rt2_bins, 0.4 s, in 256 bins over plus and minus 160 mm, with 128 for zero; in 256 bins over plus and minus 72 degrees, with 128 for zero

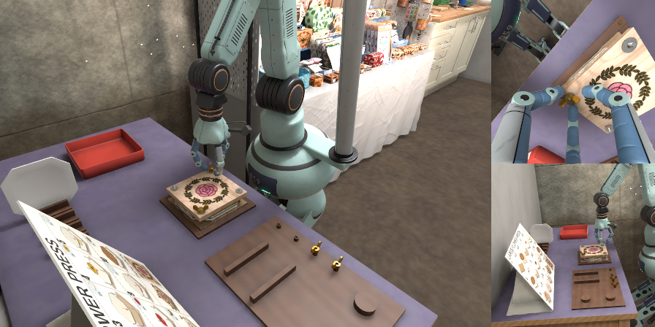R 262 43 70, 0 0 -100, 97 25 0, 33, tips 0 -25 146, 21 12 147, -21 12 146. Base. Camera 689 650 560, -56 -62 -54, -75 66 1

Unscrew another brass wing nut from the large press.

0 128 127 141 128 128 50 213 128 131 128 125 127 128 131 127 128 128 128 128
